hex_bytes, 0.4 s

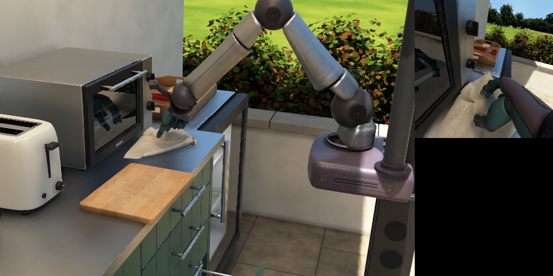R -126 583 1625, -44 87 21, 26 -9 96, 47, tips 15 16 124, 24 78 125, 6 77 125, -10 40 66, -21 39 60. Camera 1535, 1 35 94, 100 -3 0

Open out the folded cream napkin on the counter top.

7BC7F88807F48077FB837800800800800800800800800800800800800800800800
